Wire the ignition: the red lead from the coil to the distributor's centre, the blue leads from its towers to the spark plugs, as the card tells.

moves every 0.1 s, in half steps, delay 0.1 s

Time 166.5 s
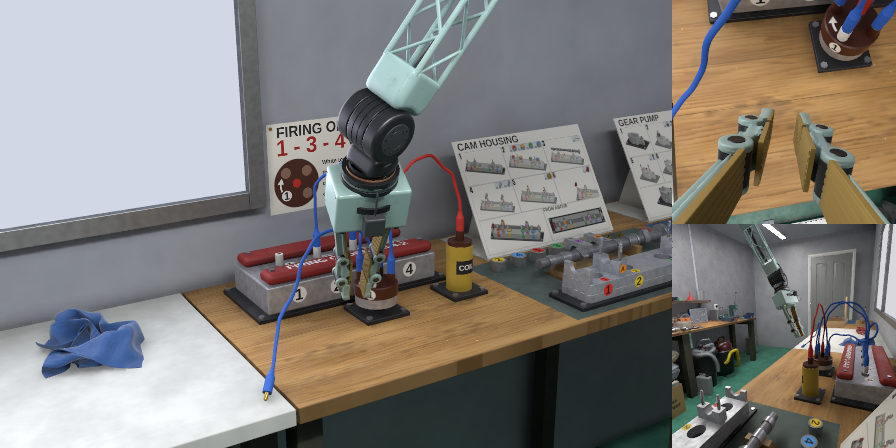C517 R503629573492591542598500519024e588462541

R443510438469522499500
R436514443466522498500
R433512448466522501500
R433514448464520502500
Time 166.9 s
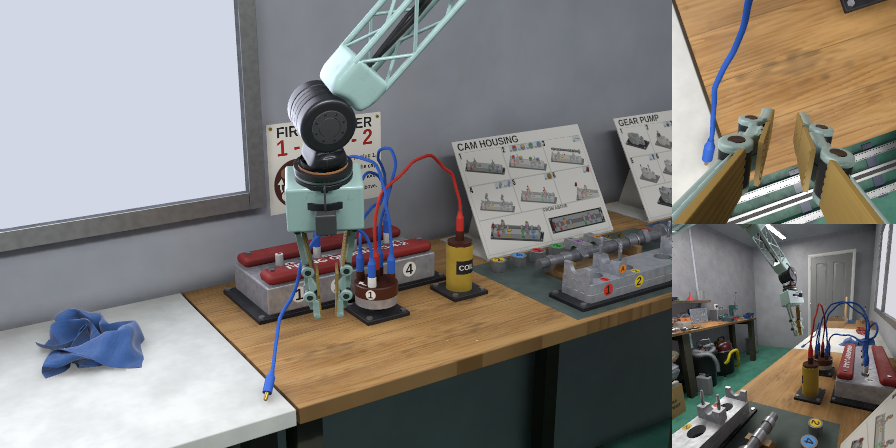C517 R491631559501597522600499502024e581471541

R436514448464520505500
R434518452465522507500
R435524451466522508500
R438528454466522508500
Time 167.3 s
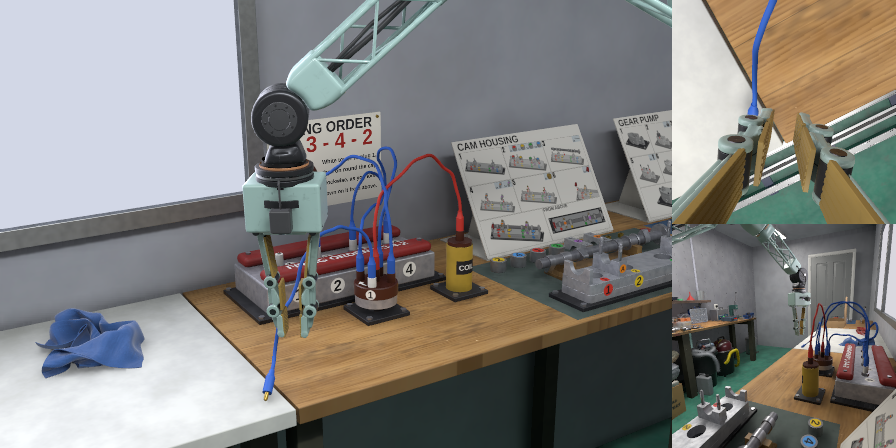C517 R477634547501600499599499486024e574481546

R449534466470518510500
R461536479476514508500
R477532490483510508500
R490528500489506506500
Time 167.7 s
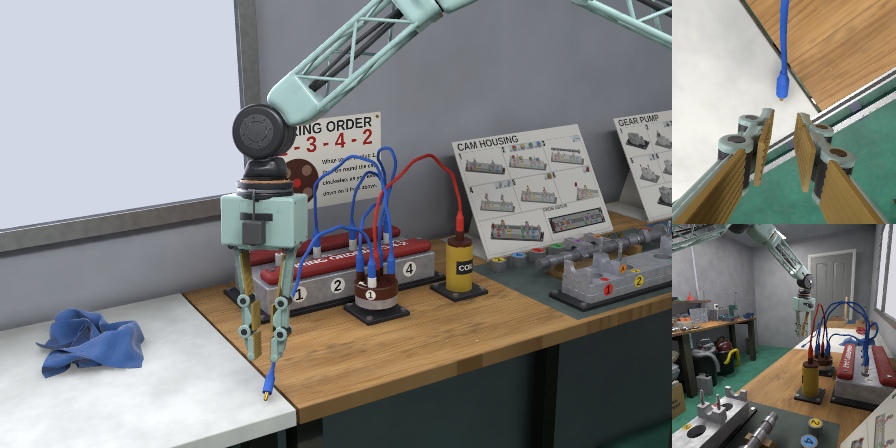C517 R467641540496598482597499474024e568491550

R498516504
R501508504
hold
hold
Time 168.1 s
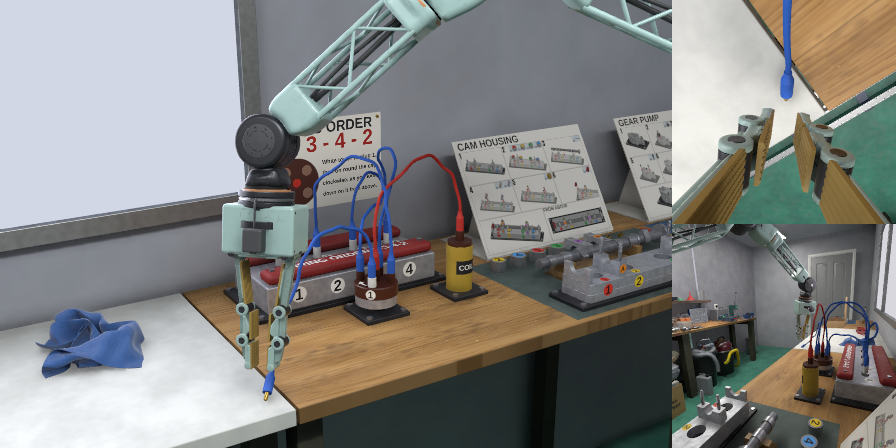C517 R466644540494597479596500473024e568493553

R500500503
hold
hold
hold
R502518509496492501500
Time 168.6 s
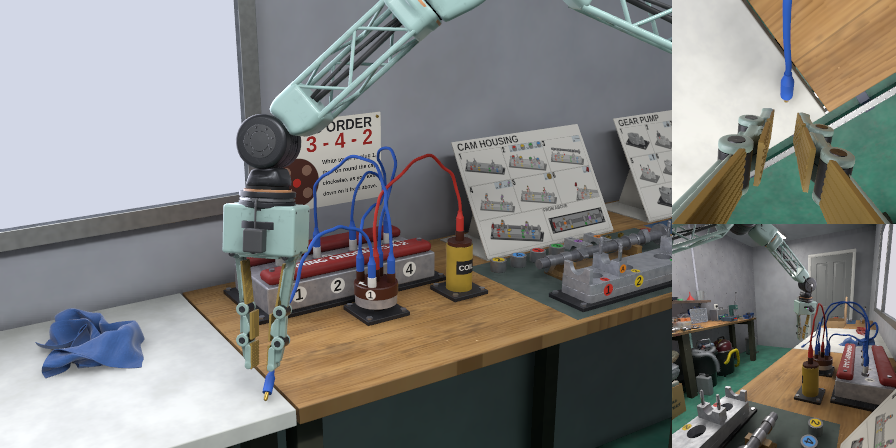C517 R466644540494597479596500472024e568493553

R504536515493484500500
R503550518493486500500
R505548514
R503534510
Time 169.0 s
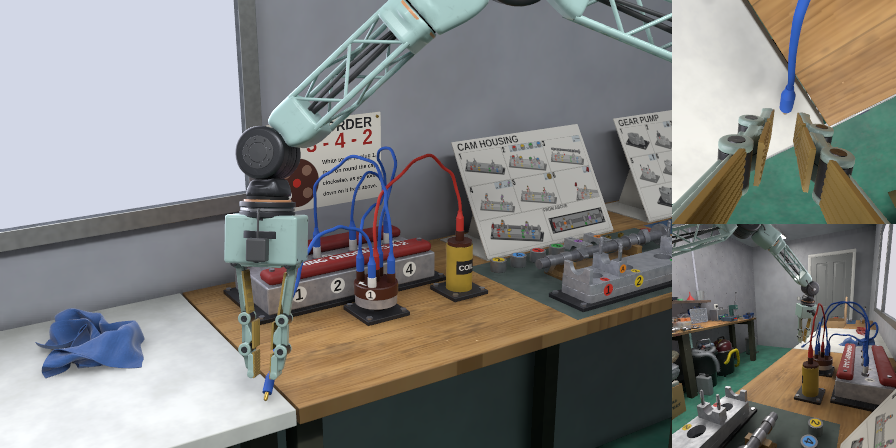C517 R467651543495597475598500480024e565499556

R502522509
hold
hold
hold
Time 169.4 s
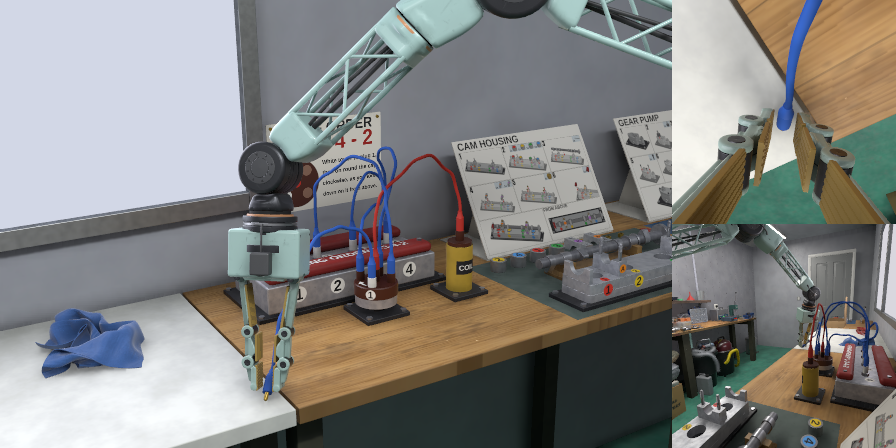C517 R467656544495596474598500481024e564502558

R500500500501500502476
hold
hold
hold
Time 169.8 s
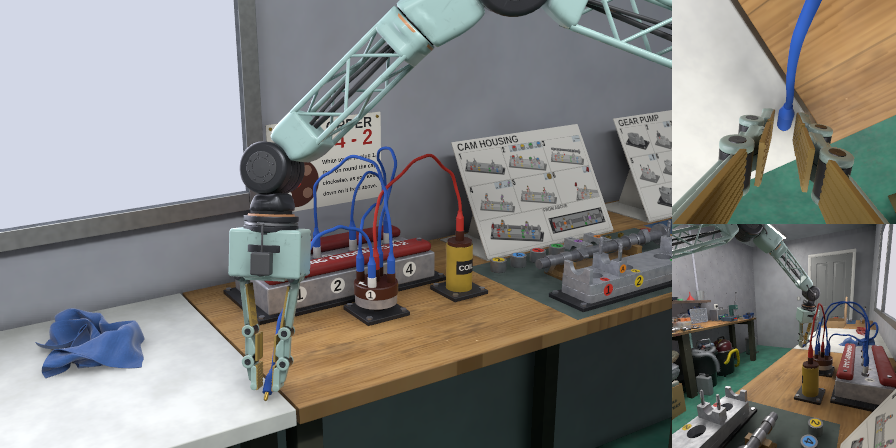C517 R467656544494597475598501481018e564501558

hold
hold
hold
hold
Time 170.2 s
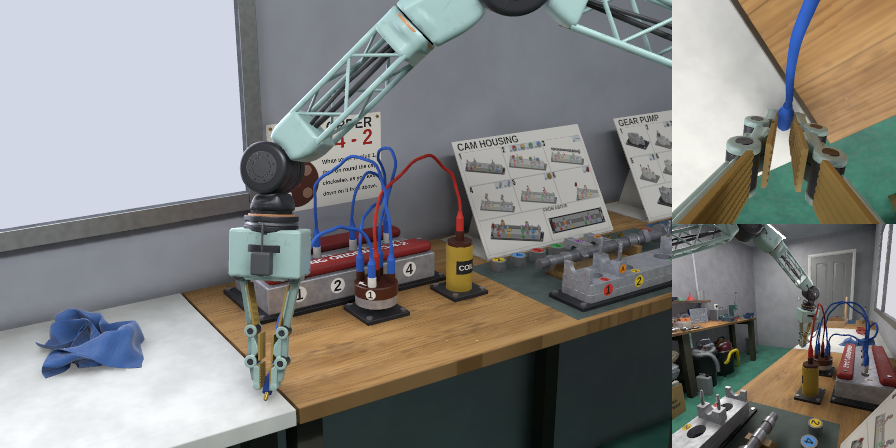C517 R467656544494597475598501481014e564501558

R500480503502500499500
R500456510503500498500
R500440530510500497500
R498442554515500496500
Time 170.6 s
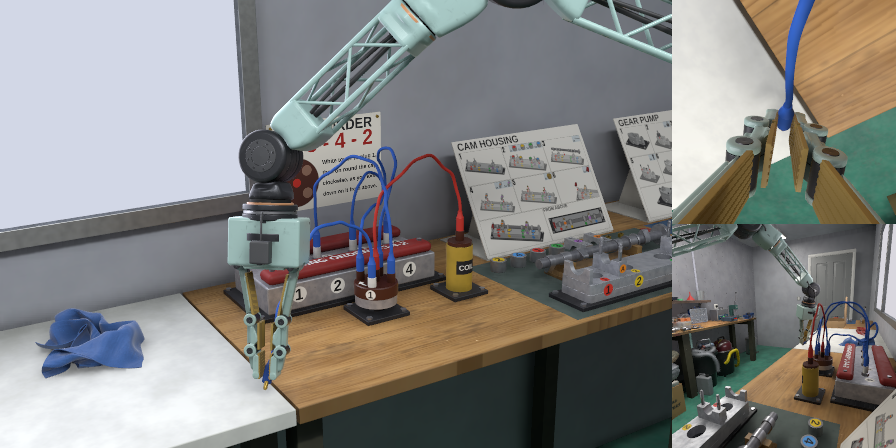C517 R467649546495597476598500480014e566498558

R497444575521500494500
R498448590527500492500
R497456595530500493500
R497462598532500493500
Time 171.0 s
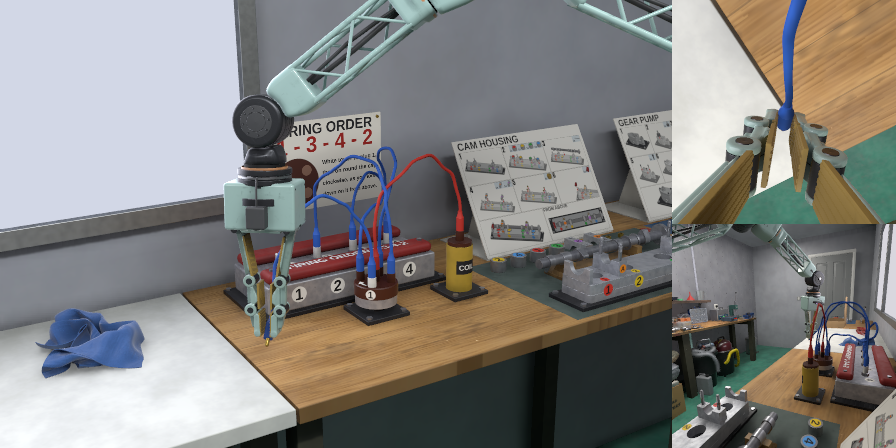C517 R467638563498600491598500481014e568493560

R498464600534500495500
R496466601535500493500
R497468602535500493500
R497470602535500493500
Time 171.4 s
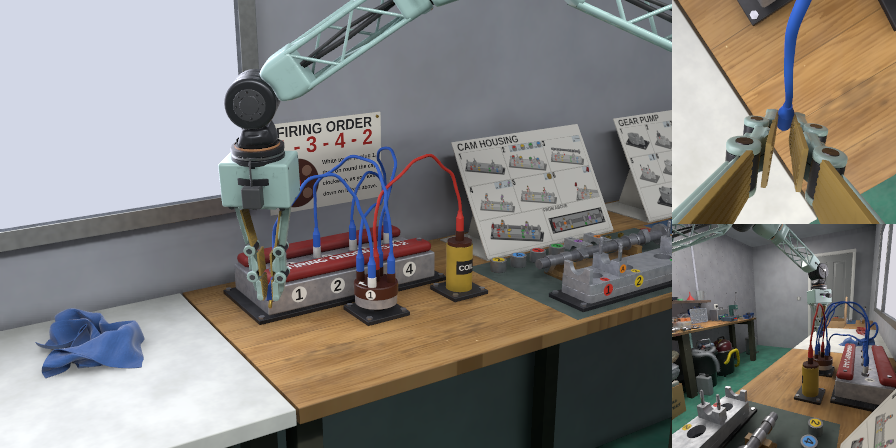C517 R466630584503599512598500481014e569492561

R497468602535500493500
R496468601535500493500
R496470601535500493500
R497472602535500493500
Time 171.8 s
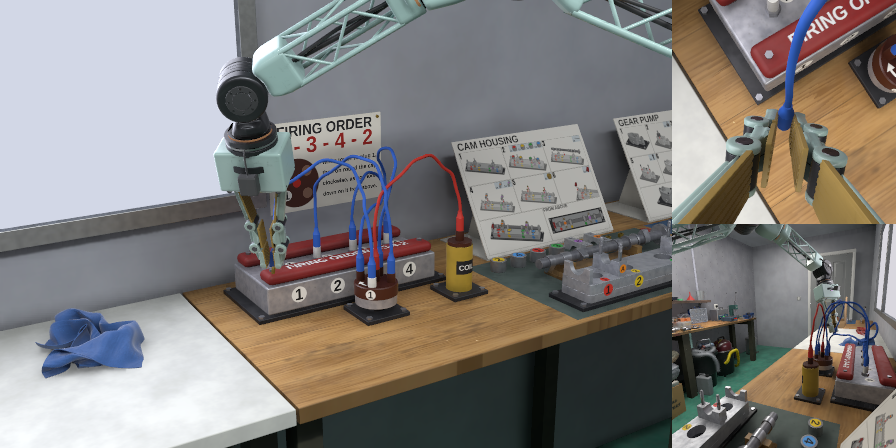C517 R466623606507594533598499480014e567496563

R497474602534500495500
R497482605534500495500
R497498605535500493500
R496512601534500495500
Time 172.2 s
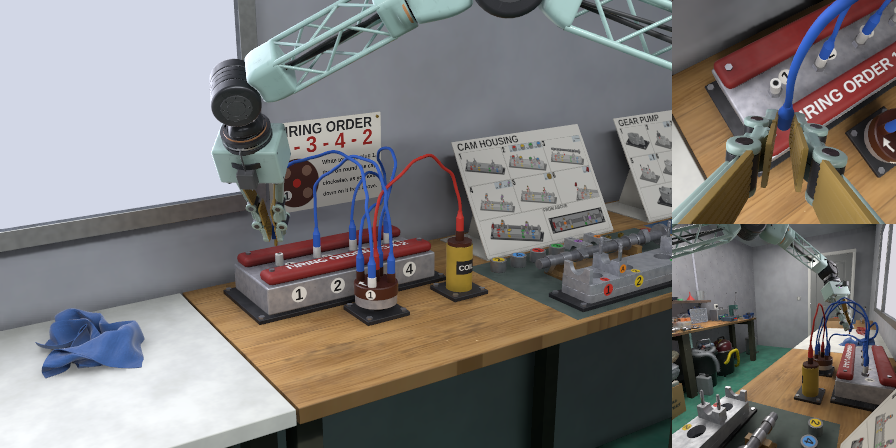C517 R465618628511585552598499480014e565502567

R498530577528498497500
R499542548520498497500
R499540521
R499530506506498501500
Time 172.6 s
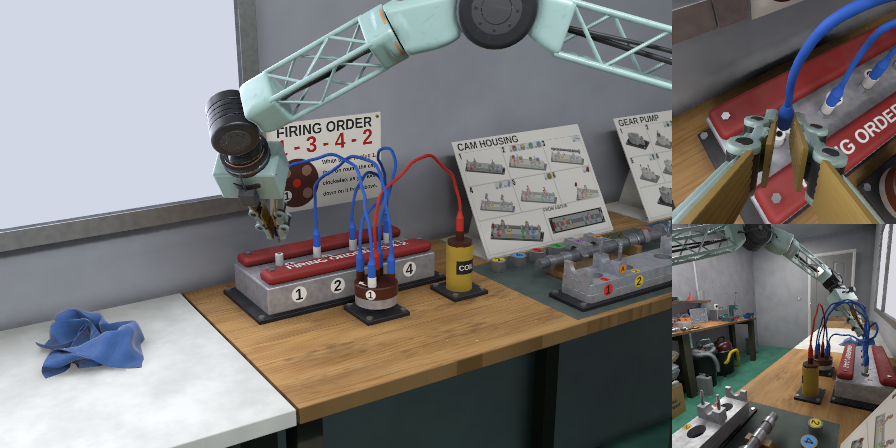C517 R465624643514575564598499480014e561514570

R500516500
R499508498
hold
hold
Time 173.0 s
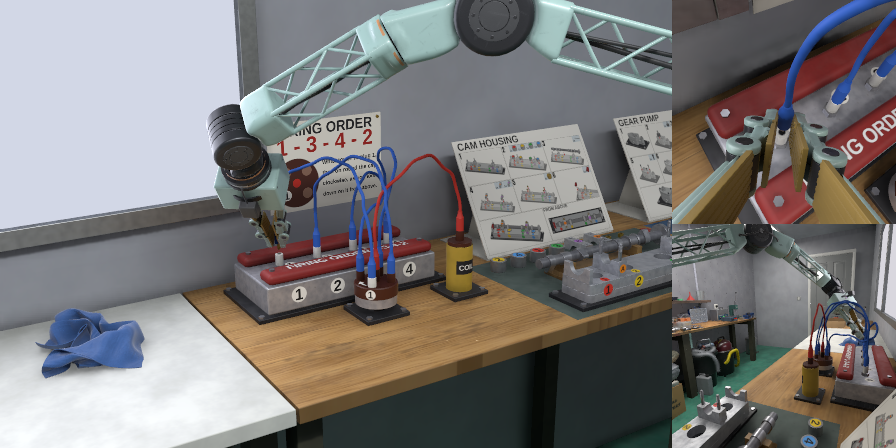C517 R465628643513574566598500480014e560516570

hold
hold
R500508500502500499500
R500514500503500500500
R500516500
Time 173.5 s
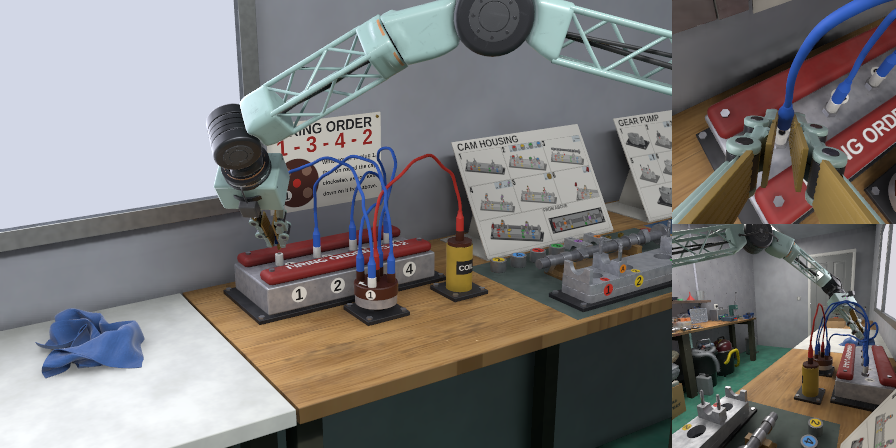C517 R465628643513574566598500480014e560517570

R500514500
R500518500
R500522500497500500500
R500524500496500501500
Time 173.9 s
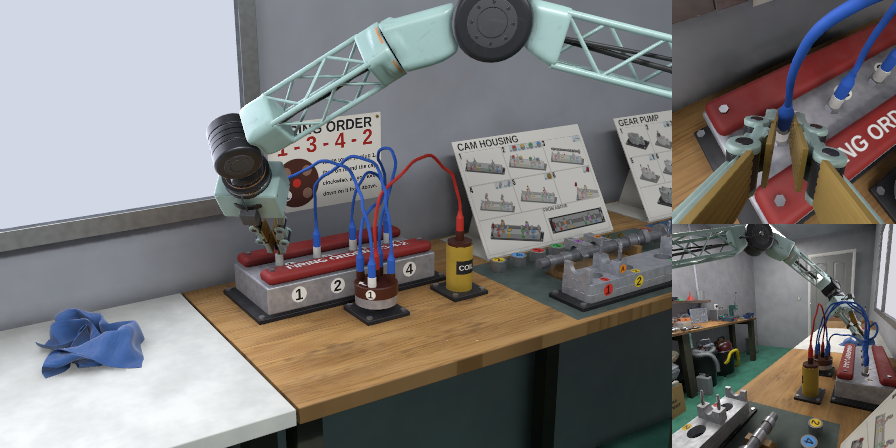C517 R465631643513573567598501480014e559519569

R500528500
R501534502493500500500
R501538502493500500500
R501536502
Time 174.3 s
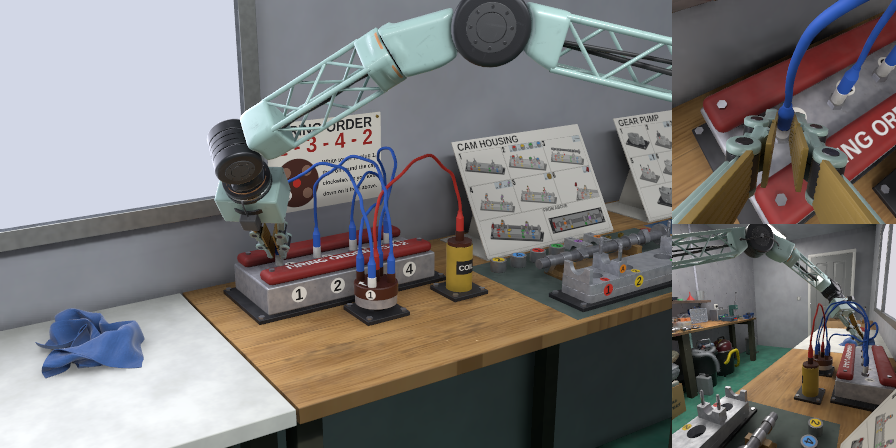C517 R465634643513574566598501480014e559521570

hold
hold
R501534502
R500518500497500500500
R500502500502500499500
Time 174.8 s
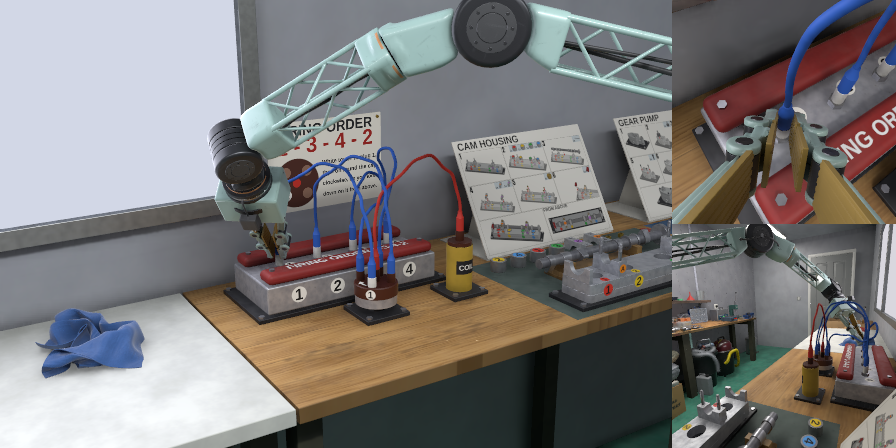C517 R465634643513574566598501480014e559521570

R502498499
hold
hold
R500498500499500498510
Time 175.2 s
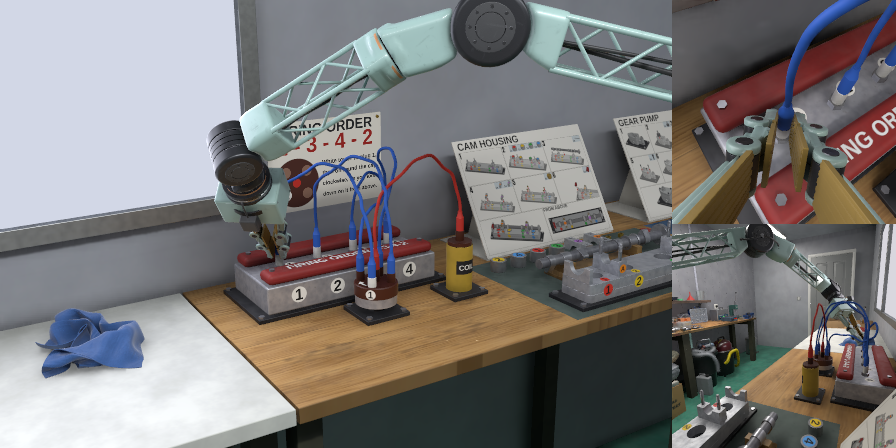C517 R465634643513573567598501480014e559520570

hold
hold
hold
hold
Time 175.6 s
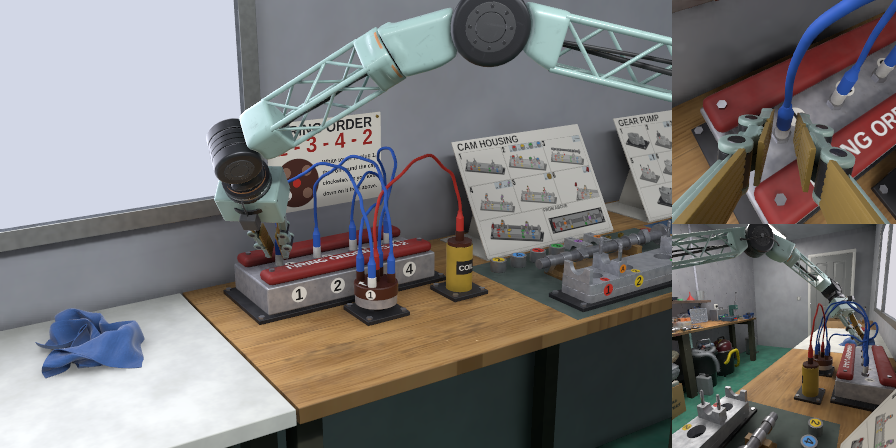C517 R465633643513574566598500480024e559520570

hold
R498486487
R494470472
R492452456
R490446450
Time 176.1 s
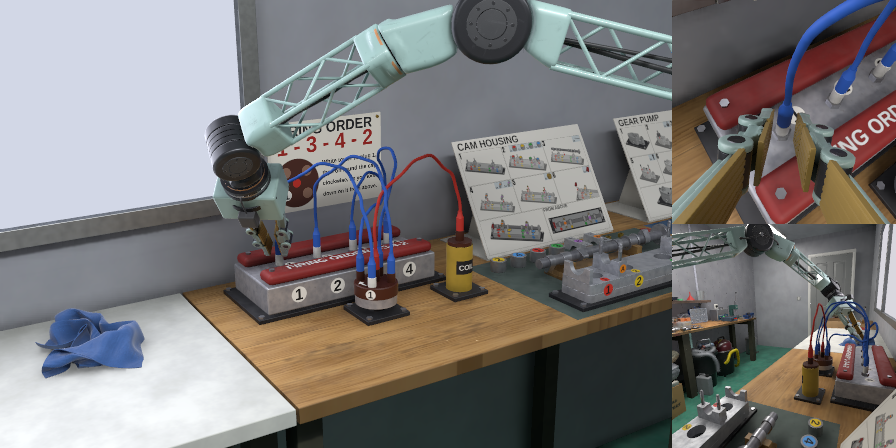C517 R464630640513574566598501480024e559518568

R490438444
R488434441
R491444449
R493458460502502499540
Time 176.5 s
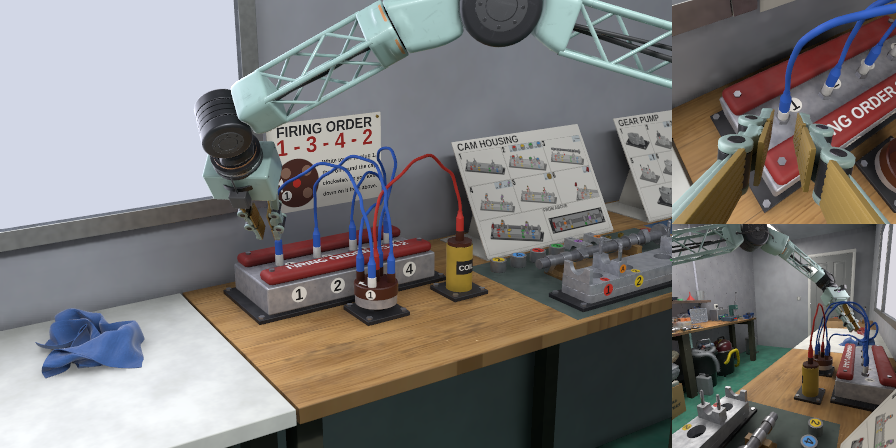C517 R462617628512574566598501481024e561511561

R495470474502500499540
R497482482500500497540
R500490493499502498540
R498498497500502500540
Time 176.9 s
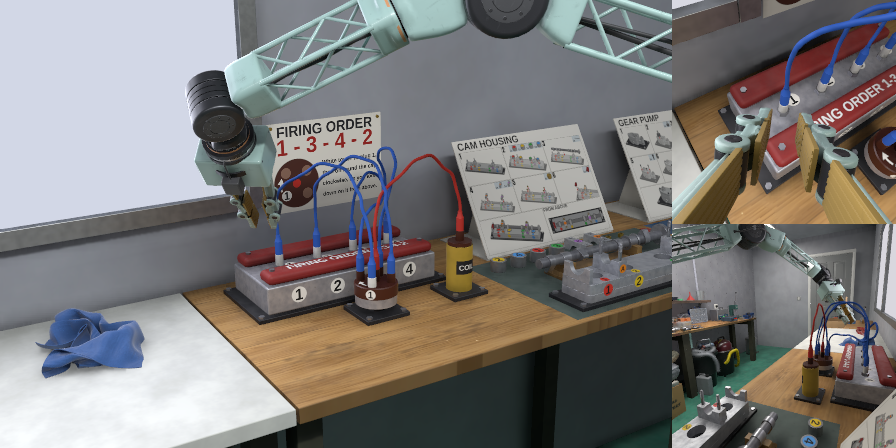C517 R461610622513573567598500481034e561509557

R500498500500500500540
R500500500500500500537
hold
hold
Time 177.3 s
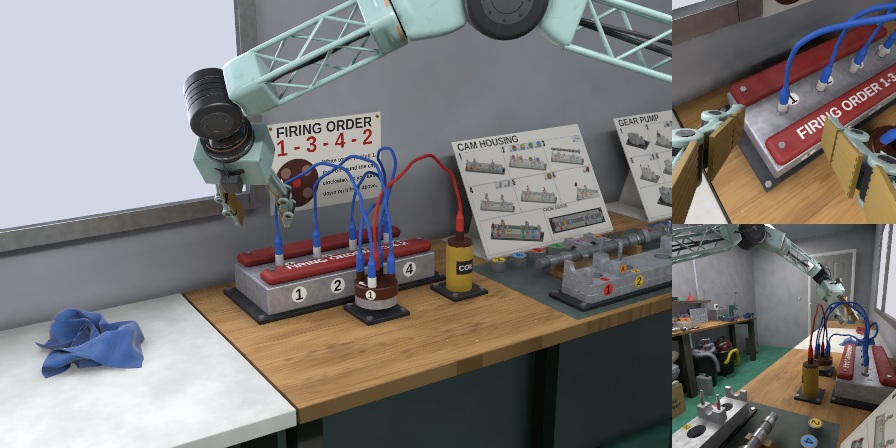C517 R460609621513574566598500480091e561509556

hold
hold
hold
hold
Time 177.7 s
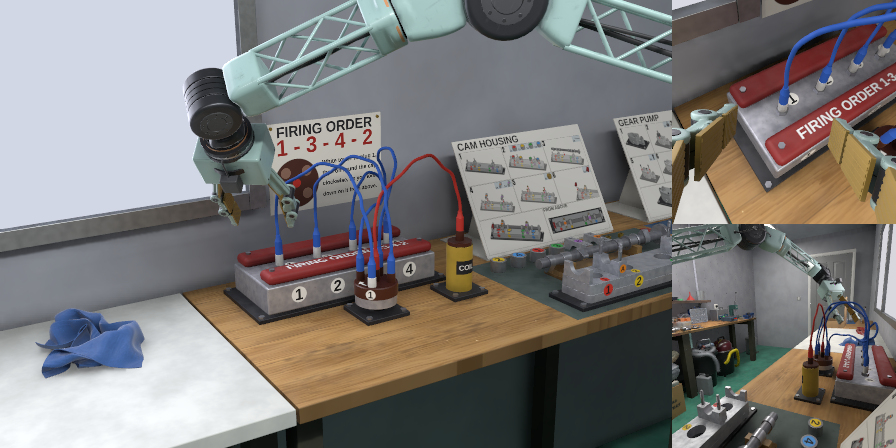C517 R460609621513574566598500480100e561509556

hold
hold
hold
hold
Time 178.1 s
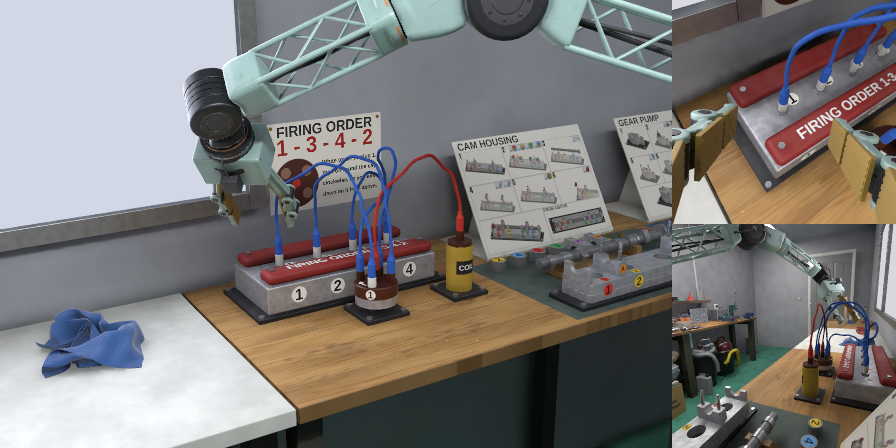C517 R460609621513574566598500480100e561509556

done
